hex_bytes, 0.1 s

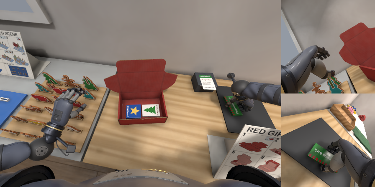R 556 626 345, 0 100 0, 100 0 4, 54, tips 15 6 125, 21 74 126, 4 76 125, -12 74 122, -27 71 109. L -254 451 280, 28 50 82, -16 86 -48, 55, tips 15 -12 124, 21 -82 125, 4 -82 125, -13 -82 122, -28 -84 109. Base. Head 0 56. Camera 1449, 0 82 57, 100 0 0

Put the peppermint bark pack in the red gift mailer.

8008008008008008009C17FF8497FF8007EC7FE8007F37F88007EF8018008008008008008008008008006D1800800800800800800800800800800800800800800800800800800800800
